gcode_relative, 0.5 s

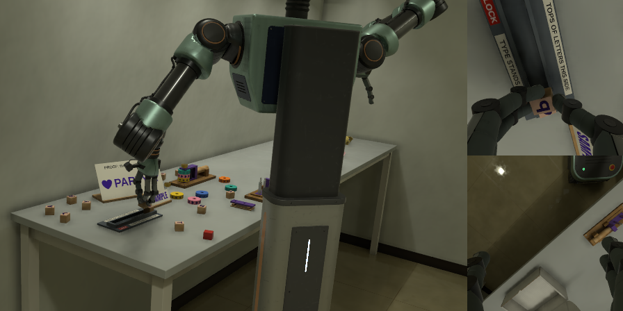R 447 -461 1158, 0 0 -100, 0 100 0, 126, tips 0 -75 146, 12 74 147, -12 74 147. L 296 359 826, 11 9 -99, 92 37 14, 14, tips 0 16 145, 12 -9 144, -12 -21 147. Base. Camera -1263 603 1346, 92 -32 -22, -31 -95 8

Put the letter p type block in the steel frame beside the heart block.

T1 G91 G1 X0.1 Y-0.3 Z-0.2
T2 G91 G1 X-2.6 Y-2.1 Z-18.5 A0.0 B0.0 C0.0 S0.2
